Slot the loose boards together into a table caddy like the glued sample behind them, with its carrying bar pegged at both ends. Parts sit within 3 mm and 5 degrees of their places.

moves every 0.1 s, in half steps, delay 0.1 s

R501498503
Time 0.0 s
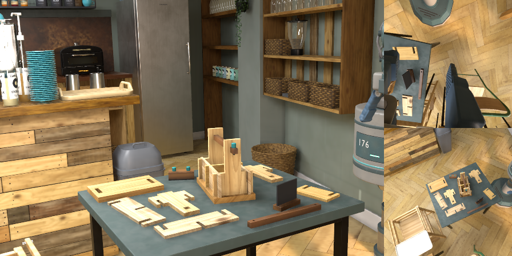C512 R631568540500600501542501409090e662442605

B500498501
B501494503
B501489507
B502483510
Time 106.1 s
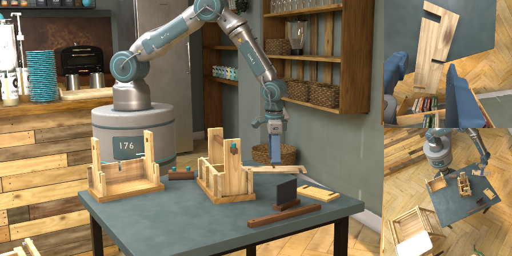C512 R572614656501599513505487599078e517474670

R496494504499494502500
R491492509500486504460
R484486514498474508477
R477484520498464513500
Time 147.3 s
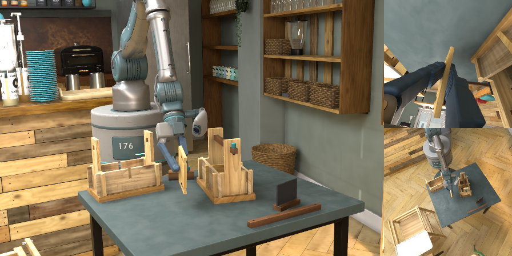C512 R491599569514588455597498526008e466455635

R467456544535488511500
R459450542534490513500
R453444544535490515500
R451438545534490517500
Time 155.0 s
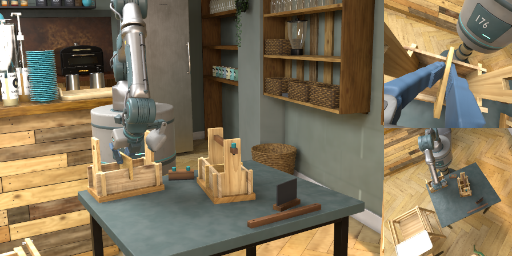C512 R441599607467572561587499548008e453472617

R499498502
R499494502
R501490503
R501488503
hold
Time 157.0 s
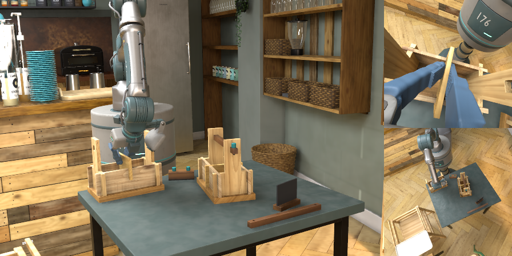C512 R440599607469574559588499548008e452470618

hold
R499498502
R499492502
R499488502
R499488502
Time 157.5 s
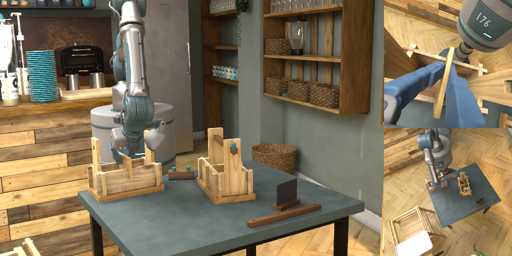C512 R440599607469574560588499548008e452470618

R499492502
hold
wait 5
R503498504
R503500504
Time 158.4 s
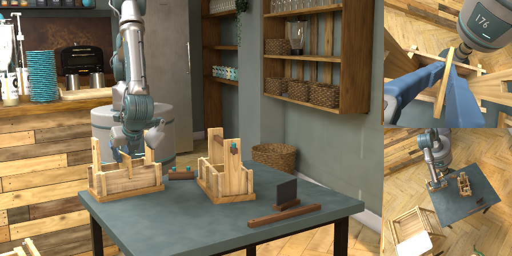C512 R440598607469574560588499548008e452469619

R503502504
R501506503
R502506501
R502506501
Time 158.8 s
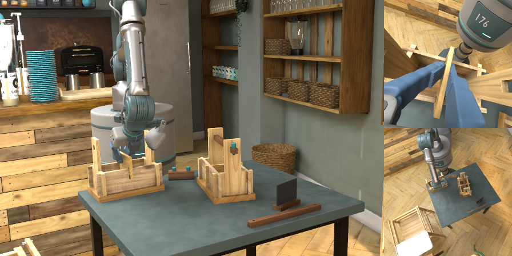C512 R441599607468574559588499548008e452470618

hold
hold
hold
R499506502
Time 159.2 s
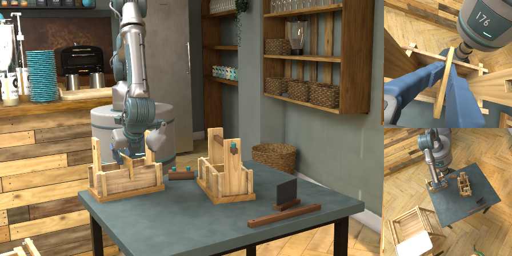C512 R441600607468574560588499548008e453471618

R499514502498500499500
R499522502
R501526503498500499500
R501524503
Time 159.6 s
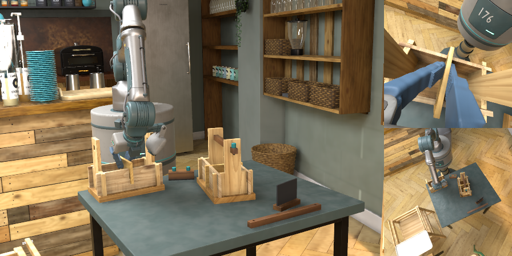C512 R441603607469574559588499548008e453473617

R501520503
R499512502
R499508502
hold
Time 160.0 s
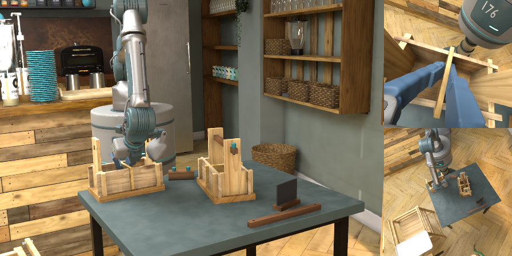C512 R441607607469574559588499548008e453476615

hold
hold
R498500504
R498498504496500498512
hold
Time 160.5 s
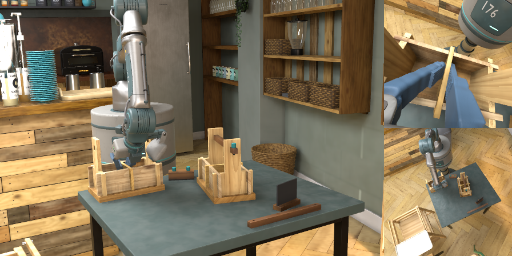C512 R441607607468574559588499548008e453476615

hold
hold
hold
R501492503
R503484504
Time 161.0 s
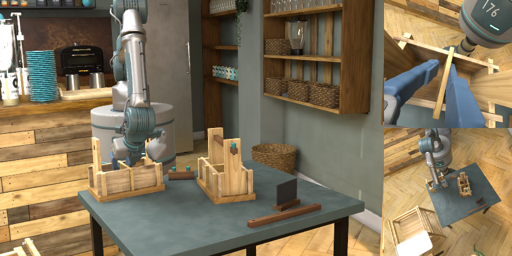C512 R441607607469575558588499548020e453475615

R503464504
R501444503
R500430504
R498428504
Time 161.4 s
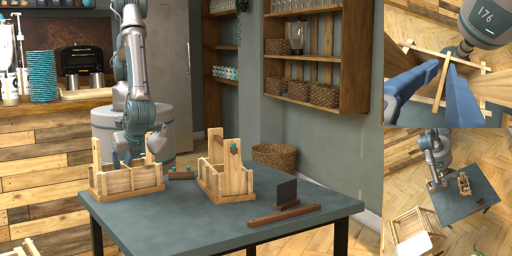C512 R441601607469575558588499548020e453470618

R499444502
R499464502
R499482502
R499492502
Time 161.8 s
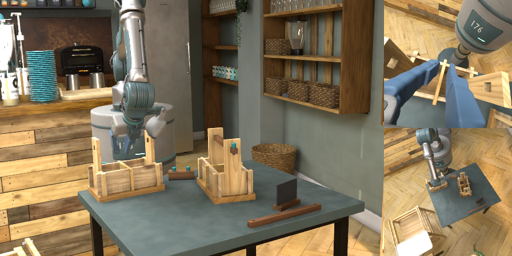C512 R441589608469575558588499548020e452462624

hold
hold
B501501500
B507507500
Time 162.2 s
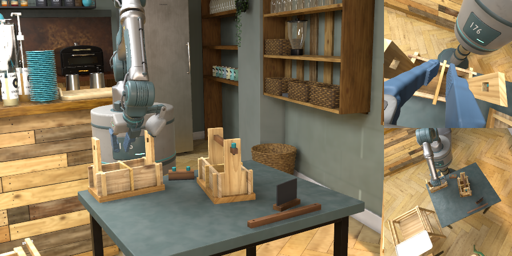C512 R441589608469575558588499548020e452462624

B517518500
B525527500
B527528500
B520521500
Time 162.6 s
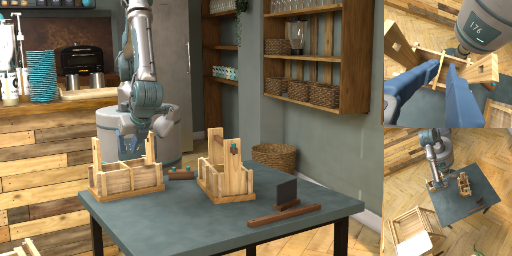C512 R450589600469575558588499548020e458462618

B510510500
hold
hold
hold
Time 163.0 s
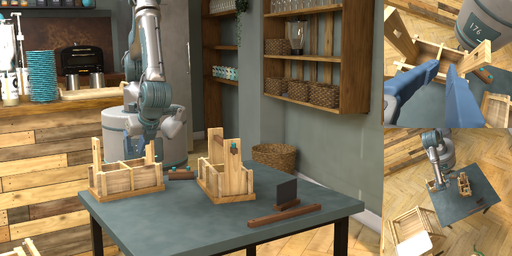C512 R454588597469575558588499548020e464462614

hold
hold
hold
R500498500500500500505
R506500492496502503500
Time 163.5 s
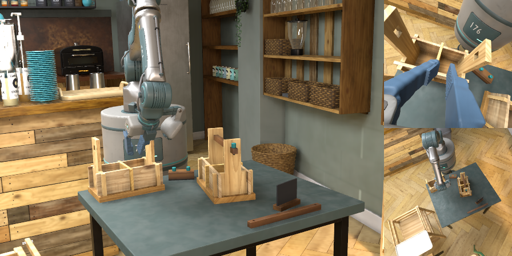C512 R454589597469575558588499548020e464462614

R517504479490506506508
R532508463483510512500
R547512447477514515500
R558512438472518515500
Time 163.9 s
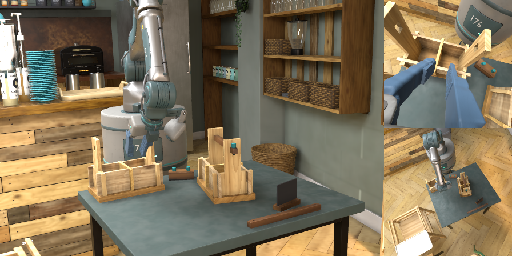C512 R458590592468577555589506544028e467463613

R562512435470520514500
R565512438469520513500
R568510440470520512500
R572508442469520509500
